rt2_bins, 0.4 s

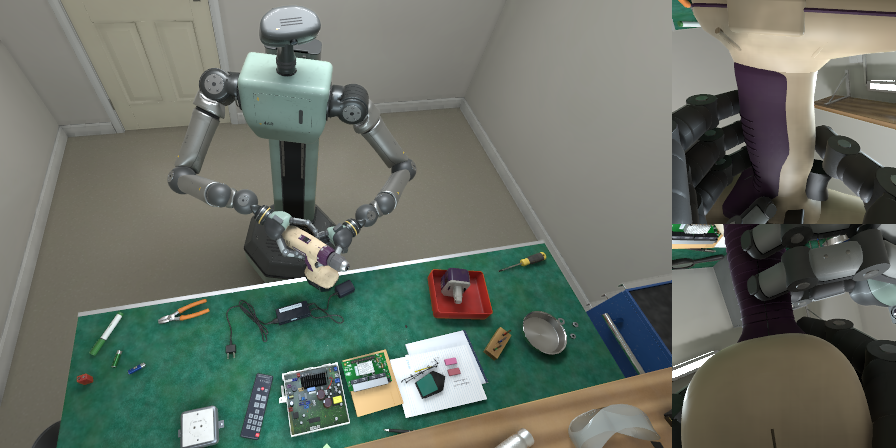R 589 145 1099, 40 88 -27, -87 46 20, 39, tips 0 -34 144, 23 17 145, 0 23 147, -23 30 147. L 594 166 1034, 71 -68 -15, 70 67 26, 42, tips 0 28 144, 23 -34 146, 0 -32 146, -23 -27 147. Camera 1168 194 2083, -56 3 -83, -8 99 9

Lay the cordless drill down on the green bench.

0 128 128 127 127 130 128 172 128 92 145 128 146 136 128 148 136 128 150 135 128 128 128 128 128 128 201 128 128 128 128 128 128 128 128 128 128 128 128
